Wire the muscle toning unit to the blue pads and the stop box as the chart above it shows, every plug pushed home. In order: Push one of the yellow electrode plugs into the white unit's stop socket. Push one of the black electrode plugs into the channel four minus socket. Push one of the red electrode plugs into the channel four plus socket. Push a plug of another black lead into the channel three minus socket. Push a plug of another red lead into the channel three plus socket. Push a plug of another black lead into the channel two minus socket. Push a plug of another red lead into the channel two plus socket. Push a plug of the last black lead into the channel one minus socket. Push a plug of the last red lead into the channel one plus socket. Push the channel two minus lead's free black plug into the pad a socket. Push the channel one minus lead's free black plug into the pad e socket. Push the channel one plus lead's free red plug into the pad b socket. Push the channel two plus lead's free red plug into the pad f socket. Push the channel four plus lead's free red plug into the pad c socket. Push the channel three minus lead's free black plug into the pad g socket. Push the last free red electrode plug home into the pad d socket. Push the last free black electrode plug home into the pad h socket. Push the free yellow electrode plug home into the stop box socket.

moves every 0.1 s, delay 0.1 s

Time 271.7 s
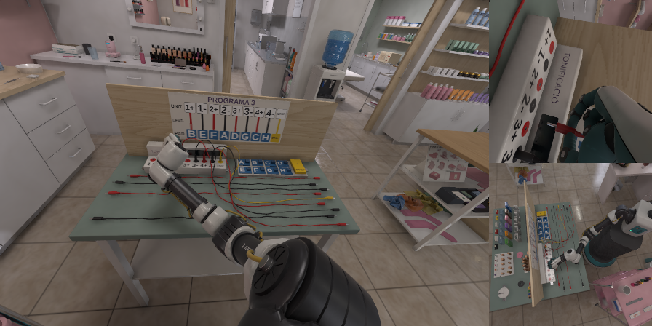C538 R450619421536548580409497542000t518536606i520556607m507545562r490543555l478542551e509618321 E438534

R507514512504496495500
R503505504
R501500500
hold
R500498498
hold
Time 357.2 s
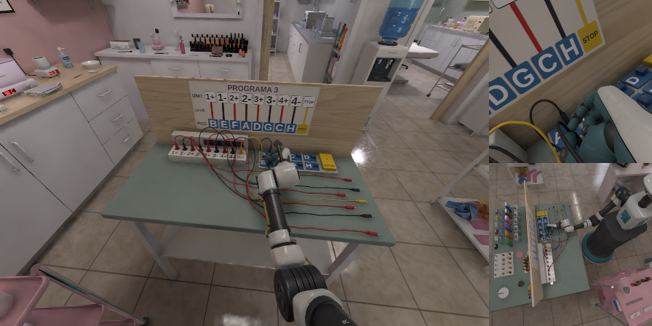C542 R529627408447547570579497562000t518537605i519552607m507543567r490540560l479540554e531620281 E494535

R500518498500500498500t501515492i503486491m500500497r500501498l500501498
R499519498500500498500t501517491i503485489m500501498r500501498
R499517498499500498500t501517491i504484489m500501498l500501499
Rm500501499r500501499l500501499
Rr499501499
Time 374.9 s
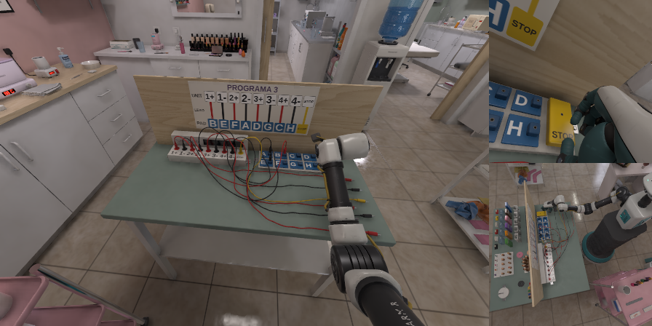C542 R591623391507598516538483591010t518529606i517565608m506543575r490541566l478539560e565610288 E494535

R536511484484485479500
R535514484485485480500
R529516485488487483500
R520515488491491488500
R511510492495495493500
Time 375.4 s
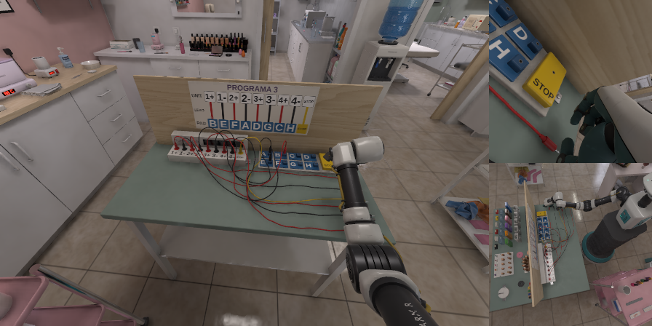C542 R608630383535594498512498599010t518529606i517565608m506543575r490541566l478539560e571609287 E494535

R504504496498498497500
hold
hold
hold
hold
R498505500500503500500
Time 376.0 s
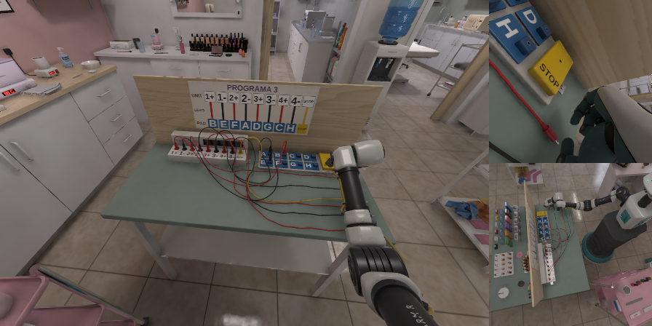C542 R609632382537593497510499599010t518529606i517565608m506543575r490541566l478539560e571610286 E494535

R497512500500505500500
R496516500500506500500
R497516499500506500500
R498514499500504500500
R499510499
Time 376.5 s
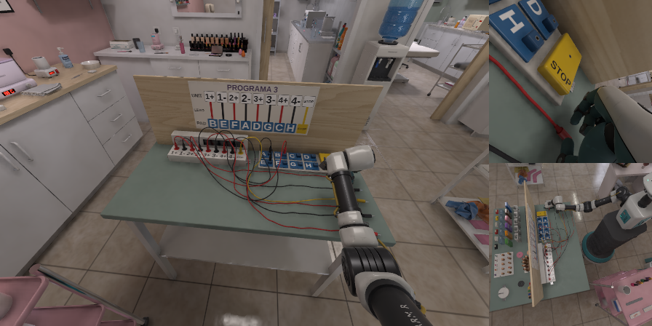C542 R608640383537593493519500598010t518529606i517565608m506543575r490541566l478539560e568611287 E494535

R499508499
R499506499
R499503499
hold
hold
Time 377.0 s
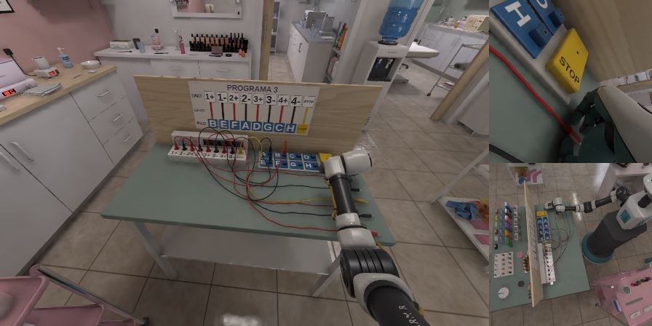C542 R608642383537593493519499598010t518529606i518564607m506543575r490541566l478539560e567611287 E494535

R499501498499500500500t500505500i501496500
hold
Ri501496500
Ri500496501
Rt500501500i500496501
Rt500498500i500496501
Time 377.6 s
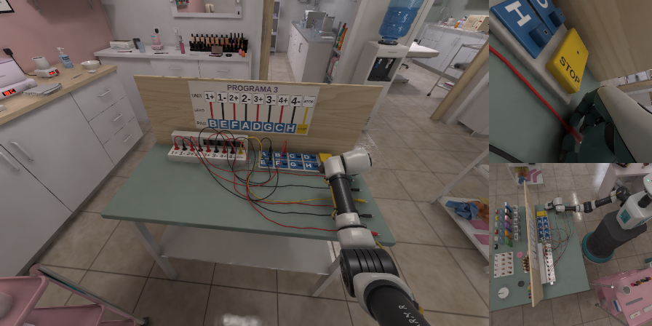C542 R608642383537593493519500598002t518534606i518560607m506543575r490541566l478539560e567611287 E494535

Rt500497500i500498501
Rt501510495i502491495m500500498r500500499l500500499
Rt503523487i504481487m500500497r500500497l501500497
Rt504529480i506476480m500500497
R498495498500500500500t504527481m500500497r500500497l501501497
